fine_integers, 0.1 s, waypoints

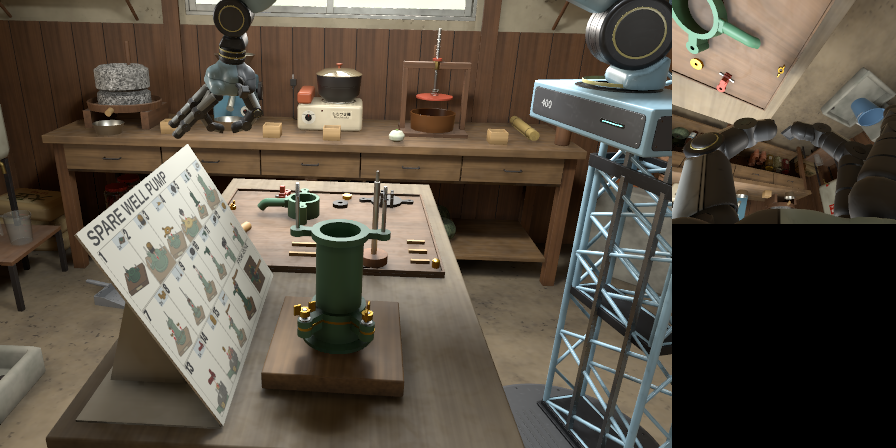R 823 -380 1091, 10 -23 -97, 97 23 4, 16, tips 0 -21 158, 30 125 157, 0 19 160, -30 122 159. Base. Camera 859 985 1392, -21 -90 -37, -98 21 2
82320,-37981,109132,18147,22820,-1796,1606,0,-2077,15787,3034,12488,15651,0,1858,15995,-3034,12241,15909,0,0,0

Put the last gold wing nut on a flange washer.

82323,-37857,105133,18819,22063,-2296,1614,0,-2179,15737,3034,12437,15677,0,1881,16060,-3034,12447,15718,-64,0,2
